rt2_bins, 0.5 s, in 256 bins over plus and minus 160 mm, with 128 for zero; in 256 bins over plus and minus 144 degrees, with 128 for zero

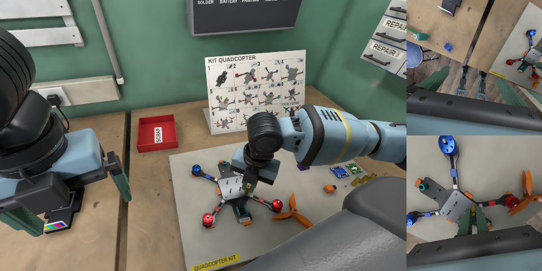R 388 -283 879, 0 0 -100, -78 -63 0, 11. L 360 68 1097, 0 0 -100, 0 -100 0, 110. Base. Head -25 43. Camera 163 -35 1369, 66 -31 -68, -42 -91 0

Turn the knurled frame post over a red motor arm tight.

0 128 128 128 128 128 89 194 128 128 128 128 128 128 0 128 128 128 128 128
